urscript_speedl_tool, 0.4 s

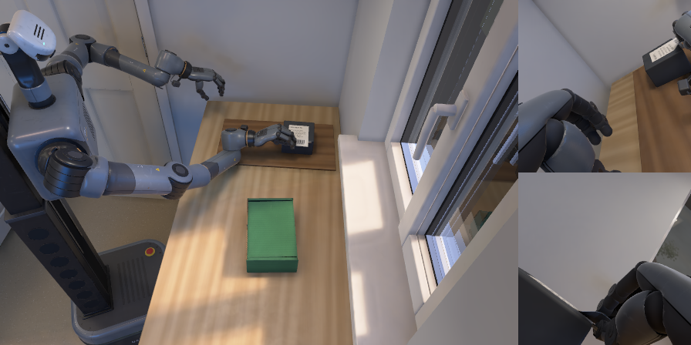R 119 985 1048, 84 54 -6, 54 -84 -3, 0, tips 17 42 122, 24 55 125, 6 55 124, -13 50 121. L -180 922 1254, 25 97 6, -93 26 -25, 42, tips 17 -18 123, 26 -76 125, 6 -76 124, -15 -77 121. Base. Camera 1896, 0 74 67, 100 0 0

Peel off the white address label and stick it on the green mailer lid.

speedl(in_tool([-0.005, 0.088, -0.056, 0.00, 0.00, 0.00]), a=5) # right
rq_move(254) # right
set_thumb([0.000, 0.000, 0.000]) # right
set_index([0.000, 0.000, 0.000]) # right
set_middle([0.000, 0.000, 0.000]) # right
set_ring([0.000, 0.000, 0.000]) # right
speedl(in_tool([0.000, 0.000, 0.000, 0.00, 0.00, 0.00]), a=5) # left
rq_move(144) # left
set_thumb([0.000, 0.000, 0.000]) # left
set_index([0.000, 0.000, 0.000]) # left
set_middle([0.000, 0.000, 0.000]) # left
set_ring([0.000, 0.000, 0.000]) # left
set_base([0.000, 0.000, 0.000])
